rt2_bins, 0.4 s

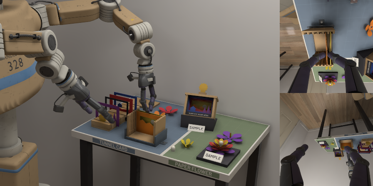R 405 -143 266, 45 44 -77, -77 64 -9, 102, tips 0 -60 146, 0 59 147. L 477 300 123, 13 -8 -99, 31 95 -4, 5, tips 0 12 145, 0 -10 146. Base. Camera 784 -1397 807, -19 92 -34, 98 21 3

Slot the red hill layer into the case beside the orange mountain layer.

0 128 128 128 128 128 128 48 128 128 128 128 128 128 93 167 144 130 127 128 224 128 127 128 128 128 128 128 128 128
